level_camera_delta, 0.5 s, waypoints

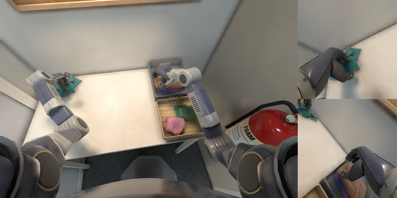R 53 531 455, -16 96 22, -56 -27 78, 44, tips 15 17 124, 21 76 125, 4 76 125, -13 77 122, -28 79 109. L -532 619 485, -3 100 6, 38 7 -92, 44, tips 15 -17 124, 21 -76 126, 4 -76 125, -12 -77 121, -27 -79 109. Base. Head 0 58. Camera 1507, 0 85 53, 100 0 0

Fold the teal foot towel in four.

R500500500t500500500i500500500m500500500r500500500l500500500 L489543504496510499501t500501500i500500500m500500500l500500500 B500500500
